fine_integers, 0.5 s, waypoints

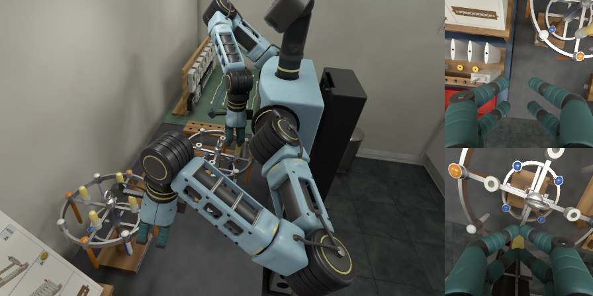R 184 14 301, 0 0 -100, 26 -97 0, 0, tips 19 -6 131, 19 7 131, -19 5 131, -19 -9 131. L 299 440 351, 20 1 -98, 10 -100 1, 23, tips 18 19 131, 19 -19 131, -19 -19 131, -19 20 131. Base. Camera 123 759 854, 10 -78 -61, -99 -17 4
18444,1423,30124,-31129,-4122,7,0,1866,-556,13101,1857,721,13101,-1857,544,13105,-1857,-889,13102,29859,44007,35137,-31216,-1549,-3141,2262,1826,1942,13078,1857,-1941,13053,-1857,-1928,13060,-1857,1961,13068,0,0,0

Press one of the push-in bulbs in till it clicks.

18321,1353,29168,-31137,-4118,-33,0,1866,-328,13004,1857,182,12843,-1857,-78,12858,-1857,-213,12887,29905,44001,35141,-31219,-1548,-3139,2307,1824,1957,13081,1857,-1931,13059,-1857,-1965,13030,-1857,1970,13063,-1,-2,-1
